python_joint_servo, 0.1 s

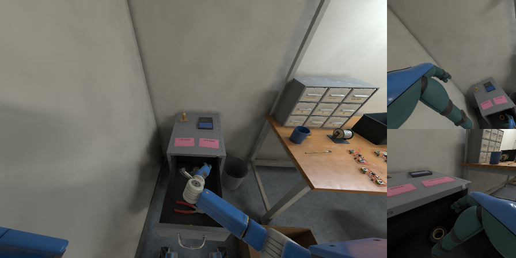R joints 17 11 -51 91 -36 -79 134, 560 -25 131, 62 30 -73, 50 -87 6, 95, tips 15 -8 124, 21 102 125, 4 102 125. L joints 164 50 -88 53 -70 110 -127, 375 81 1011, 20 -15 -97, -97 -17 -17, 96, tips 15 12 123, 21 -106 124, 4 -106 125. Torso joints 534. Base. Head 0 40. Camera 137 0 792, 76 0 -64, 0 -100 0
right.servo_j([0.302, 0.193, -0.898, 1.585, -0.624, -1.374, 2.345])
right.gripper.move(0.095)
right.move_thumb(0.015, -0.008, 0.124)
right.move_index(0.021, 0.102, 0.125)
right.move_middle(0.004, 0.102, 0.125)
left.servo_j([2.863, 0.872, -1.538, 0.923, -1.224, 1.911, -2.223])
left.gripper.move(0.096)
left.move_thumb(0.015, 0.012, 0.123)
left.move_index(0.021, -0.106, 0.124)
left.move_middle(0.004, -0.106, 0.125)
torso.move(0.534)
base.move(0.000, 0.000, 0.000)
head.move(0.000, 0.699)

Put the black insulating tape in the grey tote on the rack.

right.servo_j([0.351, 0.157, -0.890, 1.401, -0.592, -1.291, 2.381])
right.move_index(0.021, 0.101, 0.125)
left.servo_j([2.864, 0.868, -1.539, 0.914, -1.225, 1.913, -2.228])
torso.move(0.533)
